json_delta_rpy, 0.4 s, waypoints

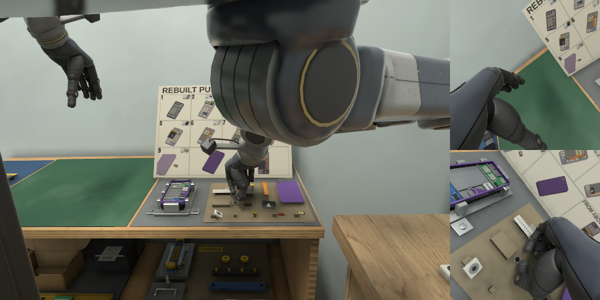R 480 -157 16, -1 0 -100, 94 35 -1, 6, tips 17 32 106, 18 62 108, 7 44 74, -10 40 66, -21 39 59. L 490 190 271, 0 0 -100, -100 0 0, 96, tips 15 12 123, 21 -106 124, 4 -106 125, -13 -107 122, -28 -104 102. Base. Camera -192 -174 362, 95 6 -31, 5 -100 -3

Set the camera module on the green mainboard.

{"right": {"position": {"x": 0.2, "y": -0.5, "z": -18.4}, "rotation": {"roll": 0.3, "pitch": -0.4, "yaw": 0.9}, "thumb": {"thumb_x": 0.0, "thumb_y": -0.3, "thumb_z": 0.5}, "index": {"index_x": -0.3, "index_y": 0.2, "index_z": 0.2}, "middle": {"middle_x": 0.0, "middle_y": 0.0, "middle_z": 0.2}, "ring": {"ring_x": -0.8, "ring_y": 0.1, "ring_z": -0.2}, "little": {"little_x": 0.5, "little_y": 0.0, "little_z": 0.1}}, "left": {"position": {"x": -0.1, "y": -0.1, "z": 0.1}, "rotation": {"roll": 0.1, "pitch": 0.0, "yaw": 0.0}}, "base": {"forward": 0.0, "left": -0.1, "turn_left": 0.0}}
